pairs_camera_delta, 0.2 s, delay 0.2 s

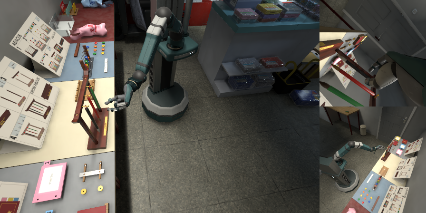R -241 -4 730, -88 34 -32, 47 69 -55, 11, tips 15 29 124, 21 65 126, 7 45 63. Base. Camera 1576, 4 -60 -80

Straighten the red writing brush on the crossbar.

position x=+53 y=-8 z=+9 rotation rx=+0.1 ry=-2.0 rz=-2.6 grip=+1 thumb thumb_x=+0 thumb_y=+0 thumb_z=+0 index index_x=+0 index_y=+0 index_z=+0 middle middle_x=+0 middle_y=+0 middle_z=+0 | base forward=+0 left=+0 turn_left=+0.0
